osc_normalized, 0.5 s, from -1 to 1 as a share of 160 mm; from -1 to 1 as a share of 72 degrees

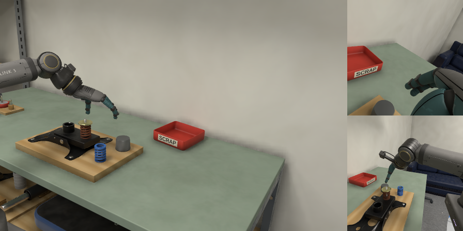R 546 77 155, 44 1 -90, 18 -98 8, 81, tips 12 -10 103, 18 89 104, 3 89 105. Base. Camera -194 -507 493, 86 38 -34, 43 -90 7

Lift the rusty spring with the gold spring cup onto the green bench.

[-0.240, 0.277, -0.098, 0.042, -0.155, -0.171, -1.00, 0.000, 0.000, 0.000, 0.000, 0.000, 0.000, 0.000, 0.000, 0.000, 0.000, 0.000, 0.000]
